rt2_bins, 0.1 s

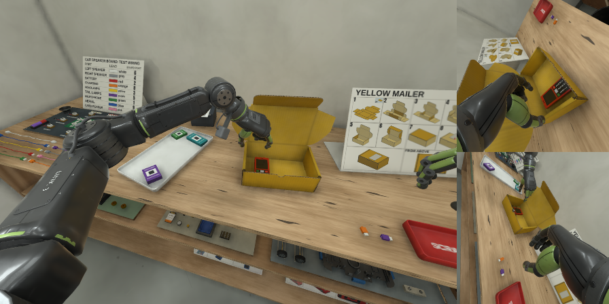R 412 -294 220, 20 4 -98, 64 75 16, 37, tips 16 21 125, 20 72 125, 4 72 125, -12 73 122, -27 75 109. L 580 73 131, 34 7 -94, -16 99 1, 43, tips 15 -7 124, 15 -87 126, 6 -43 74, -10 -40 66, -21 -39 59. Base. Head 16 39. Camera 104 22 483, 75 22 -63, 28 -96 0

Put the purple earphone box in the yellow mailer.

0 128 128 128 128 128 128 158 128 128 128 128 128 128 128 128 128 128 128 128 128 128 128 122 145 130 127 130 125 140 128 128 128 128 128 128 128 128 128 128 128 128 128 128 128 128 128 128 128 128
